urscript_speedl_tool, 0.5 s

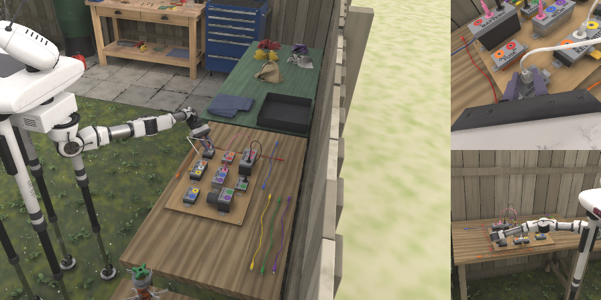R -46 1112 1629, 57 58 -58, -72 0 -70, 26. Base. Camera 1984, 2 57 82, 100 -4 0

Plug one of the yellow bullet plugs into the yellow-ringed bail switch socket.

speedl(in_tool([0.034, -0.001, -0.089, -0.01, -0.01, 0.01]), a=5)
rq_move(194)
set_base([0.000, 0.000, 0.000])
